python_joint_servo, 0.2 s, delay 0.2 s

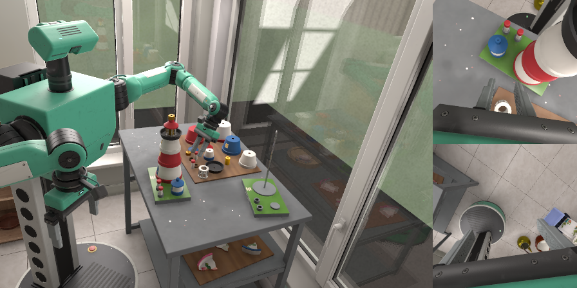R joints 143 73 -120 125 -67 98 -130, 413 -358 357, 0 0 -100, 0 -100 0, 110. L joints 98 83 -106 117 -63 80 -89, 410 370 175, -22 -44 -87, -89 46 -1, 33. Torso joints 641. Base. Camera 874 -804 945, -27 83 -50, 93 36 11
right.servo_j([2.489, 1.266, -2.102, 2.179, -1.161, 1.717, -2.269])
right.gripper.move(0.110)
left.servo_j([1.711, 1.457, -1.844, 2.036, -1.101, 1.403, -1.547])
left.gripper.move(0.033)
torso.move(0.641)
base.move(0.000, 0.000, 0.000)

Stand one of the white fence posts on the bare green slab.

right.servo_j([2.488, 1.265, -2.103, 2.178, -1.162, 1.717, -2.270])
left.servo_j([1.596, 1.651, -1.895, 1.954, -1.039, 1.287, -1.662])
